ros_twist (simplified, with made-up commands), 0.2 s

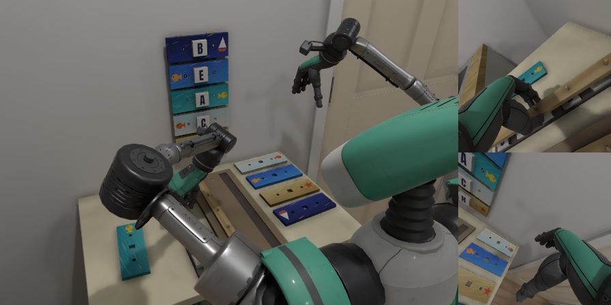R 572 -179 1233, 0 0 -100, 100 0 0, 96, tips 15 -12 123, 21 106 124, 4 106 125, -13 107 122, -28 104 102. L 502 235 1013, 0 -1 -100, -5 -100 1, 20, tips 15 -28 124, 23 -63 125, 5 -63 125, -9 -41 57, -21 -40 52. Base. Camera -214 417 1617, 79 -35 -51, -41 -91 0

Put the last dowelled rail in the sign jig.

right_twist: {linear: {x: 0.000, y: 0.000, z: 0.000}, angular: {x: 0.00, y: 0.00, z: 0.00}}
right_gripper: {position: 0.096}
right_thumb: {thumb_x: 0.000, thumb_y: 0.000, thumb_z: 0.000}
right_index: {index_x: 0.000, index_y: 0.000, index_z: 0.000}
right_middle: {middle_x: 0.000, middle_y: 0.000, middle_z: 0.000}
right_ring: {ring_x: 0.000, ring_y: 0.000, ring_z: 0.000}
right_little: {little_x: 0.000, little_y: 0.000, little_z: 0.000}
left_twist: {linear: {x: -0.010, y: -0.218, z: 0.002}, angular: {x: 0.01, y: 0.00, z: 0.08}}
left_gripper: {position: 0.005}
left_thumb: {thumb_x: 0.000, thumb_y: 0.000, thumb_z: 0.000}
left_index: {index_x: 0.000, index_y: 0.000, index_z: 0.000}
left_middle: {middle_x: 0.000, middle_y: 0.000, middle_z: 0.000}
left_ring: {ring_x: -0.005, ring_y: -0.004, ring_z: -0.002}
left_little: {little_x: 0.000, little_y: 0.000, little_z: 0.000}
cmd_vel: {linear: {x: 0.000, y: 0.000}, angular: {z: 0.00}}
